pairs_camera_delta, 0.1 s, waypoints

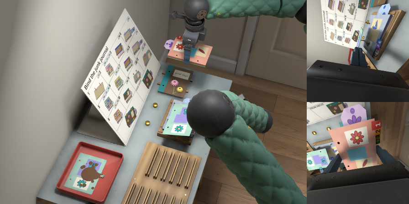R 138 -188 1881, -3 63 78, 32 -73 60, 101. L 164 54 1787, -90 -4 42, 28 68 67, 0. Base. Camera 1524, 3 -63 -78

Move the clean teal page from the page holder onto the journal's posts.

R: position x=+0 y=+0 z=-1 rotation rx=-0.1 ry=+0.0 rz=-0.3 grip=-10 | L: position x=+5 y=-16 z=+38 rotation rx=+4.2 ry=-9.8 rz=+8.2 grip=+1 | base forward=+0 left=+0 turn_left=+0.0
